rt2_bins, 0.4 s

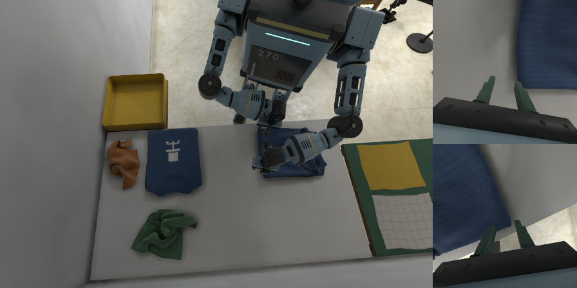R 308 46 105, 0 -8 -100, 17 -98 8, 42. L 519 82 104, 0 -9 -100, -16 98 -9, 42. Base. Camera 830 -40 1114, -33 -11 -94, -33 94 1

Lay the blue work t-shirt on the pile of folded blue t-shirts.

0 120 125 104 142 129 165 158 118 155 104 142 129 166 158 128 128 128
